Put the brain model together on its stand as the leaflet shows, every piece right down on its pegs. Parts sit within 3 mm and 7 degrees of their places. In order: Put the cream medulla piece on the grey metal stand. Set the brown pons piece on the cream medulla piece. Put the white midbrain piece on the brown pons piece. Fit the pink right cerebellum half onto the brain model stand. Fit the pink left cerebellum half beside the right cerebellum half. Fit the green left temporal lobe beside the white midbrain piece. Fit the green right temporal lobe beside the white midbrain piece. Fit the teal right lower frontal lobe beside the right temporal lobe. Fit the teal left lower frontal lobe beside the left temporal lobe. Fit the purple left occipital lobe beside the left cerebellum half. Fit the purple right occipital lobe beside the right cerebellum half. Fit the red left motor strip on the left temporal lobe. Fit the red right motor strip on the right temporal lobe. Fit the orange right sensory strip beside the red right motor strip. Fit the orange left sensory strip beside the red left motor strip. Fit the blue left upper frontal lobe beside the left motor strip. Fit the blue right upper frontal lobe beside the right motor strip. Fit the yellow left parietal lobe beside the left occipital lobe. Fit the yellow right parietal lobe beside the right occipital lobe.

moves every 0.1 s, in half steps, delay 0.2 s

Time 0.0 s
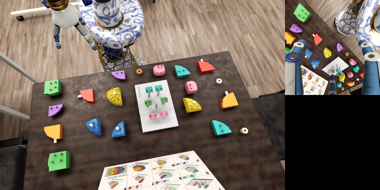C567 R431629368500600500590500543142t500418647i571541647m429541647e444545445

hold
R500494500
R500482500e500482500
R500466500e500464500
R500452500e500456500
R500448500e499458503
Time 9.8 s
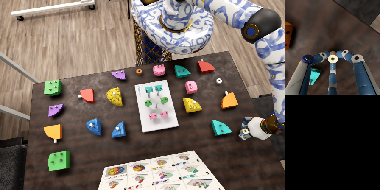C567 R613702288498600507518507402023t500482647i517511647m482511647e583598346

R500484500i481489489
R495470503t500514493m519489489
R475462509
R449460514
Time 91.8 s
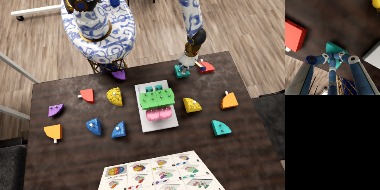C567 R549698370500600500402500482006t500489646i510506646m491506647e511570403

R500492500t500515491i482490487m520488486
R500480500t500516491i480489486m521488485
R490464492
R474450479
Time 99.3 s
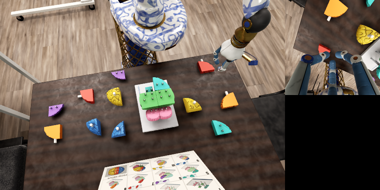C567 R584664356498600501402498480019t500483646i515509647m485509646e555545407

hold
hold
hold
hold
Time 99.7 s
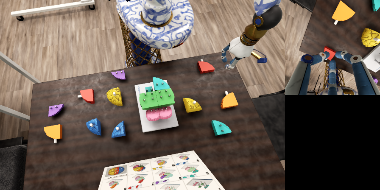C567 R591664358497600501402498480019t500482646i515509647m485509646e562545409

hold
hold
R500486500t500498500i502501500m498501500
R499474496
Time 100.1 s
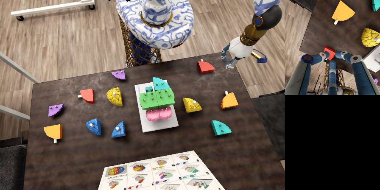C567 R591664358498600501402498480019t500482646i515509647m485509646e562545409

R497470481500504500500t500498500
R496474462500510500500
R495488438500516500500
R493504421500520500500
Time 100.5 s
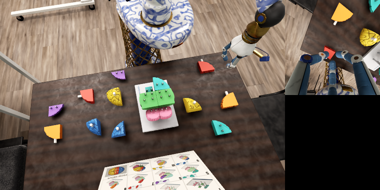C567 R591659356498600501402498481022t500481646i517510647m484510646e560543409

R493530409499522498500
R492550405499524498500
R493562402497524499500
R491566398496524498500
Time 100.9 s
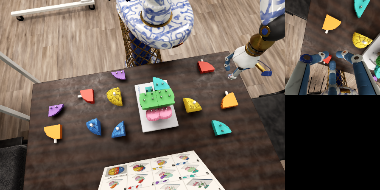C567 R589660341498600501400498495023t500480646i517510647m483510646e564549400

R489568397496526498500
R491568396498526497500
R493564402498524497500
R493558409496522498500
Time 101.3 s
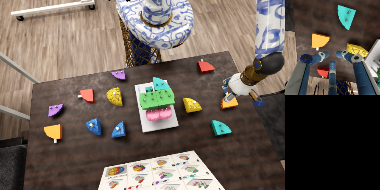C567 R587674319498600501401498514023t500480646i517510647m483510646e570564384

R494548425496518498500
R495538441498514497500
R495526460499510498500
R498516475497506499500
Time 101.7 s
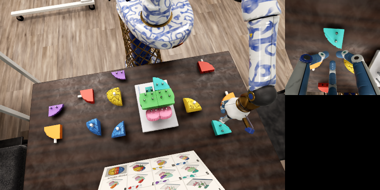C567 R585686300499600501404499529023t500480646i517510647m483510646e570582369

R502506489497504499500
R501502497
hold
hold
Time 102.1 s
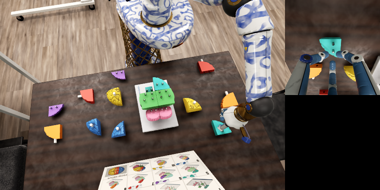C567 R585690294499600500406499534023t500480646i517510647m483510646e568589364

hold
hold
hold
R502500499
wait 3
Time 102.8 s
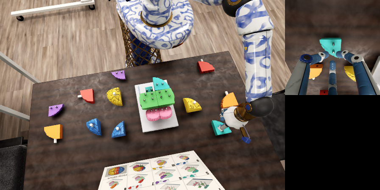C567 R585691294500600500406500535023t500480646i517510647m483510646e568589364

R497508499
R496516498500498500500
R496524498
R499528498
R500526500
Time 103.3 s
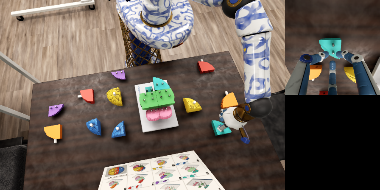C567 R585692294499600500406499534023t500480646i517510647m483510646e568590364

R500518500
hold
hold
R500500500
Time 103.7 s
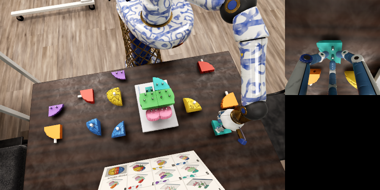C567 R584698294499600500406499534023t500480646i517510647m483510646e568594362

hold
Rt500502500i497499500m501499500
Rt500505500i496497500m503498500
Ri496497500
Rt500505500i495497500m503498500
Rt500505500i495497500m504498500
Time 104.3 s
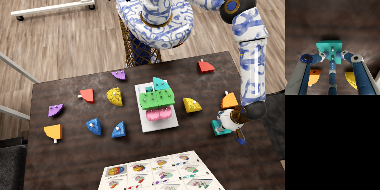C567 R584698294499600500406500534020t500482646i515509647m484509646e568594362

Ri495498500
Rt500504500m504498500
Rm504498500
Rt500508496i488493493m510494494
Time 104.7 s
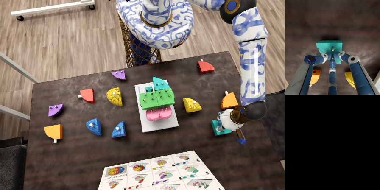C567 R584698294499600500406500534009t500488646i510506647m488507646e568594362

Rt500514491i480489486m518490487
R500498500t500513492i482490487m516491488
R500486500t500510494i485492490m514492491
R497472502500498500500t500512494i484491489m515491490
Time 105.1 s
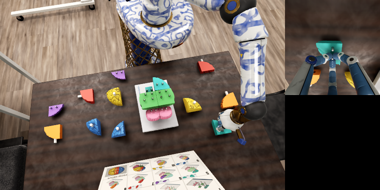C567 R584698294499600500406500534003t500491645i508504646m490506645e568594362

R482460509500492500500t500514492i481490487m518489488
R463454517500482500500i481489486m519489487
R439448528500470500500t500516490i478488484m521488485
R417442538501460502500t500518488i476487481m523487482
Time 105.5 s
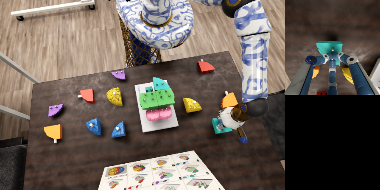C567 R582692295500600500405500530003t500491645i507504646m490505645e568589364

R406438543501456502500t500519487i475486480m525486481
R403436545501454502500
R401436546501452502500t500520487i474486478m526485479
R401436546503452501500t500521487i473485477m527484478
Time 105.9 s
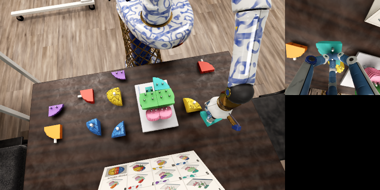C567 R565680303500600499400500501002t500492645i507504645m490506645e561570368

R401438546503452501500t500521486i472485476m528483477
R400442544501452502500
R401452546501452502500
R403462545501452502500
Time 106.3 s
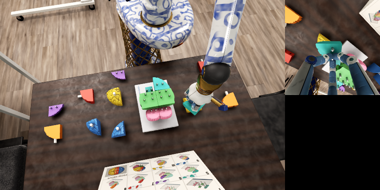C567 R544666313501600499406500466002t500492645i507504645m491506645e547552374

R398476546502450503500
R394486546502448503500
R390492548501448502500
R389494549501448502500
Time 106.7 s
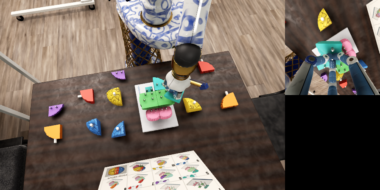C567 R523660323500600499424500435002t500492645i507504645m490506645e533541381

R401498546503452501500
R415506539501458502500
R435522529501470502500
R454536521501478502500
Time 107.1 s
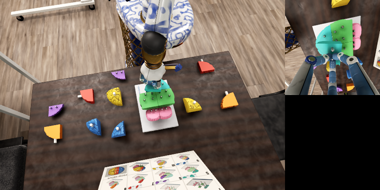C567 R502659333501600500453500412002t500492645i507504645m490506645e519536385

R474534512501486502500
R487522506
R494510502
R498504501500500500500
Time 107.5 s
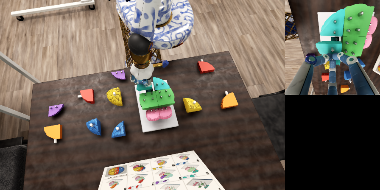C567 R493665337500600500466500406002t500492645i507504645m490506645e514537382

Ri472486477m527483477
hold
hold
R508502497498498497500
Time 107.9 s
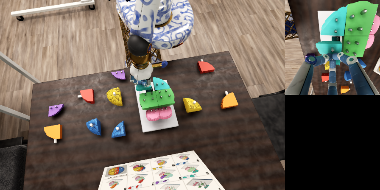C567 R493666338500600500466500406002t500492645i507504645m490506645e513538381

R516504495497496495500
R517506493497496495500
R516506495497496495500
R509510496
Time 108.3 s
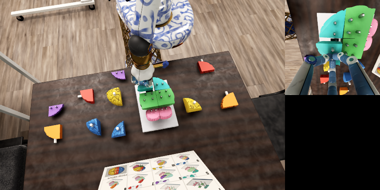C567 R495667337502600499468499405002t500492645i506504645m490506645e513538381

R502514499
R500518500
R500520500
R500518500
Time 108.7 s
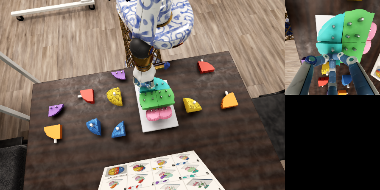C567 R497670336504600498469499405002t500492645i506504645m490506645e512539379

R502516499
hold
R500504500
Rm528482476
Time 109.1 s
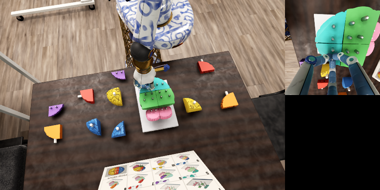C567 R497674336504600497469499405002t500492645i506504645m490506645e511541376

hold
Ri471486476m529482475
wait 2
R500502500t500511494i484492490m516490490
R500500500t500499500i499500500m501500500
R500498500i501500500m499500500
Rt500499500i501501500m499501500
R501498502t500499499i501501499m499501499
R500494500t500498499i502501499m498501499
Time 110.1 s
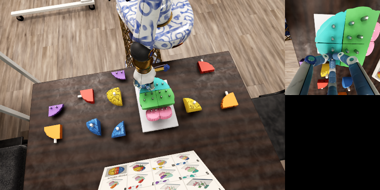C567 R497673336504600497469499405006t500489645i508505646m488507646e511541376

R500488500t500496499i503502499m497501499
R498478501t500497500
R496454505t500497501i505503501m499501501
R491434508t500497501
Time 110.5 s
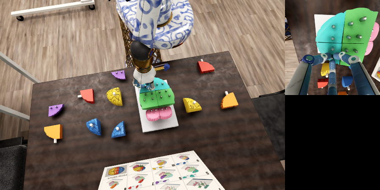C567 R497672336504600497469499405011t500487644i510506645m486508645e511540377

R474434519t500497502m500501502
R456450531503502501500i502501501m499500501
R444480542m499500501
R439510545502502503500t500499500
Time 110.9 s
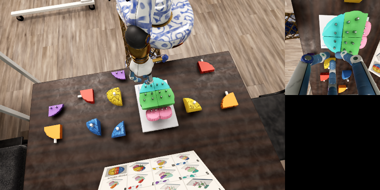C567 R493659339504600497469498405017t500483646i514508646m485509646e512534387

R434542548
R430566551502502503500
R427578556
R427578556502502503500
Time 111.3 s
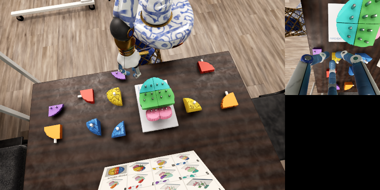C567 R480663349503600498468499405019t500482646i515509647m484509647e507533390

R428574555
R433570551501502504500
R445558544
R457544533
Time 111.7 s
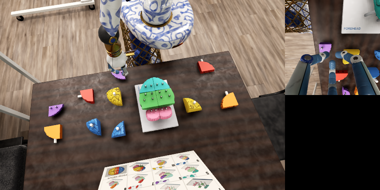C567 R465680361502600500467500406019t500482646i515509647m484509647e492541380

R471530521
R483518514501500502500
R493508507
hold
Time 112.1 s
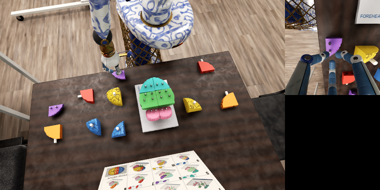C567 R456689367501600500466500406019t500482646i515509647m484509647e477547379

hold
hold
hold
R502508503500502500500t500498500i502501500m498501500
R503516505
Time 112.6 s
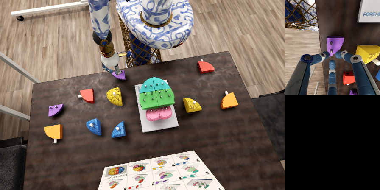C567 R456689368500600500466500406019t500482646i515509647m484509647e476548379

R503524505i502501500
R503528505501500502500
R502524503
R503518501
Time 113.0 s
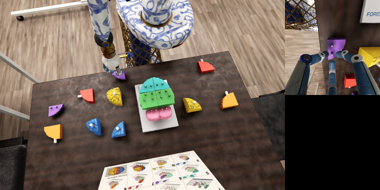C567 R456693369500600500465500406023t500480646i517510647m483510647e473550378

hold
hold
hold
Rt500502500i498498500m503499500
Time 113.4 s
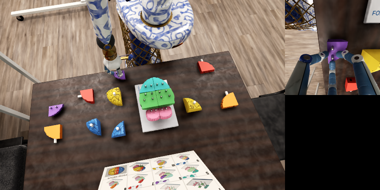C567 R457697369500600501465500406024t500480646i517510647m483510647e470554376

Rt500504500i496497500m505498500
Rt500504500
Rt500504500i495498500m505497500
Rt500504500i495498500m505497500
Rt500504500i495498500m505497500
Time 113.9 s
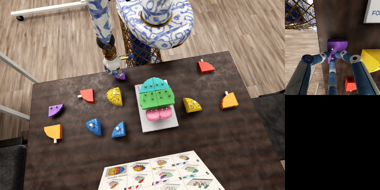C567 R457696369500600500465500406016t500484646i514508647m487508647e470553376

Rt500504501
Rt500502499i496498498m504497498
Rt500509495i486492491m514492491
Rt500509494m515491490
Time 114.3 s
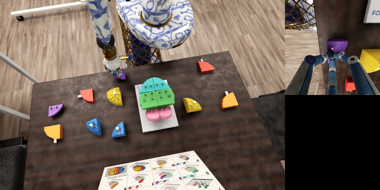C567 R457696369500600500465500406007t500488647i510506647m490506648e470553376

R500498500t500511494i485491490m516492489
R500486500t500515491i479488485m522488484
R502472496t500518489i476486481m524487481
R512458482t500519488i475486480m525486480
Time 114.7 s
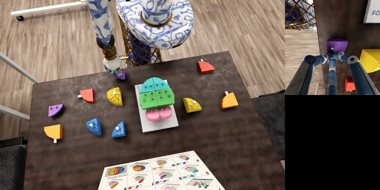C567 R457696369500600501465500406003t500489645i508505646m492504646e470553376

R525446465t500520487i474485478m527485478
R539432443t500522485i472484475m529484475
R549424429t500523485i471483474m529483474
R553420424t500523484i470483473m530483473
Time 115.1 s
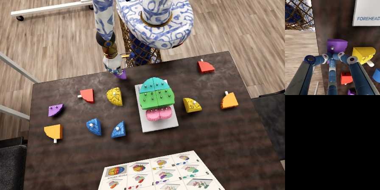C567 R460686364499600500465500406002t500490645i508505645m493504645e480547377

R553420424499500498500t500524484i470482472m531482472
R551426428m531482471e571478520
R549434429t500524483i469481471
R553448424
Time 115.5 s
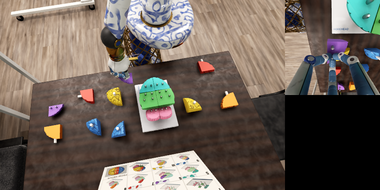C567 R471669348500600500465499406002t500490645i507505645m493504645e501539379

R556462418
R560476410m532482470
R566486404t500525483i468481470m532481470
R567492405499498498500
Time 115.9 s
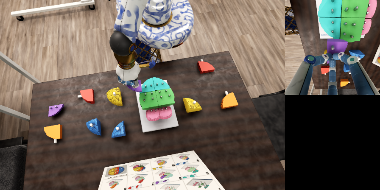C567 R482659331499600500465500406002t500490644i507505645m493504645e512538381

R565494409
R554500421
R543508438
R528526460
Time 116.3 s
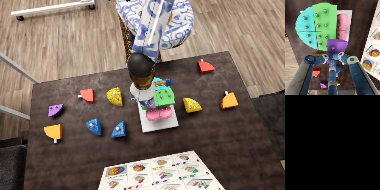C567 R496657311500600501466500406002t500490644i507505645m493504645e519544372

R516542477
R505540489
R501526497
hold
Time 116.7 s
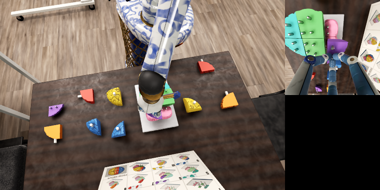C567 R501664303500600500466500406002t500490644i507505645m493504645e522550365

R499502503
R500500500
R500500500
hold
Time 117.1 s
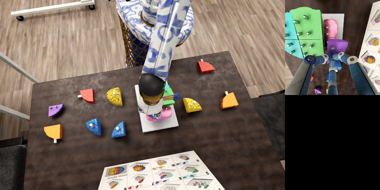C567 R501666303500600500466500406002t500490644i507505645m493504645e522552363

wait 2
R497502507502498499500
R494506513502496499500
R493508514501494497500
R496508512
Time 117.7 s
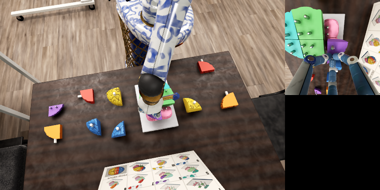C567 R501667304500600500467501406002t500490644i507505645m493504645e522552363

R497510507500498500500
R499514503t500524483i469480470
R500518500
R500520500
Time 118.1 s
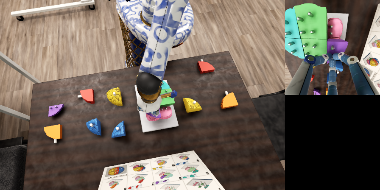C567 R500669306501600500469501405002t500490644i507505645m493504645e520552363

R500518500
R498514501
R498508501
hold
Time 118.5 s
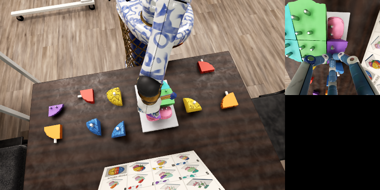C567 R500673306501600501469501405002t500490644i508504645m493504645e520554361

R502504499t500525483i468480469m532481469
hold
hold
R500502500t500520487i474484478m526485478
